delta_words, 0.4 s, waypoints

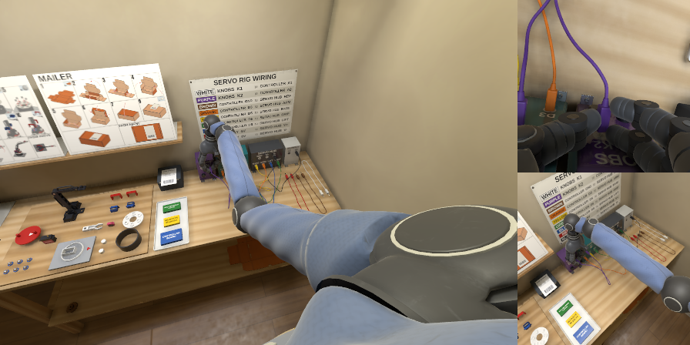R -253 836 871, -16 98 -6, -90 -17 -39, 6, tips 0 -14 176, 15 15 178, -15 13 178. Base. Head -34 45. Camera 944, 0 71 71, 100 0 0

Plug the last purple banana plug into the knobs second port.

R away 2 tipaway 0 close 2t500499500i500500500m500500500 B500500500 E501500
